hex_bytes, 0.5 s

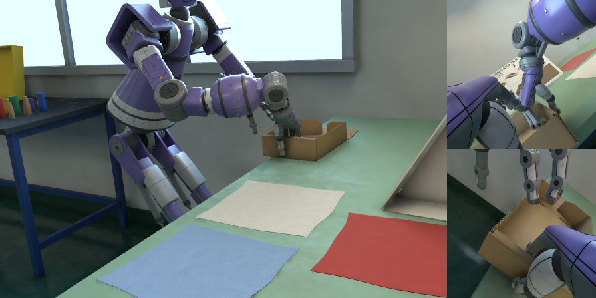R 149 410 1399, -7 99 -10, 50 13 86, 6, tips 16 41 123, 21 63 125, 4 60 124, -13 62 121. L 105 337 1503, 38 83 -42, -54 56 62, 95, tips 15 12 123, 21 -90 128, 4 -106 125, -13 -107 121. Base. Camera 1228, -2 27 96, 100 8 0

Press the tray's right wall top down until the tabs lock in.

800800800800800800FFF8018127FB80A8177FE80080080080080080054E6F97F553D88E9320008008008008047C97EC800800800800800800800800800
